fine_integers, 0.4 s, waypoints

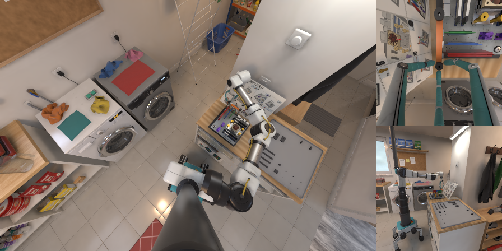R 713 -97 118, 0 0 -100, -65 76 0, 27, tips 0 -20 199, 17 10 200, -18 9 199. Base. Camera 38 15 1064, 33 14 -93, 37 -93 0
71288,-9681,11828,10906,-29456,-53,2694,0,-1952,19928,1748,1004,19954,-1769,918,19928,0,0,0

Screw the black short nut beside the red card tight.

71274,-9950,11893,10899,-29458,-53,1822,0,-1495,19955,1414,767,19955,-1423,834,19930,4,0,0
